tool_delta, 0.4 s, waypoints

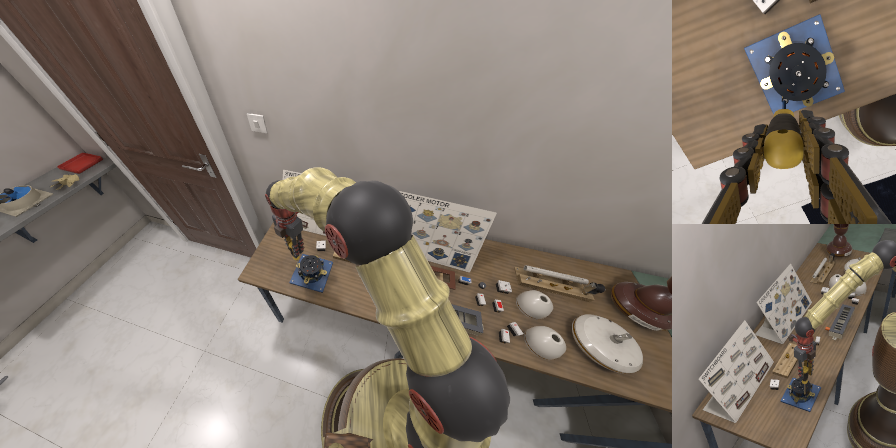R -158 718 480, 0 100 0, 81 0 -59, 31. Base. Camera 957, 0 77 64, 100 0 0

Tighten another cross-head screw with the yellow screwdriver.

R499500494500500500491 B500500500
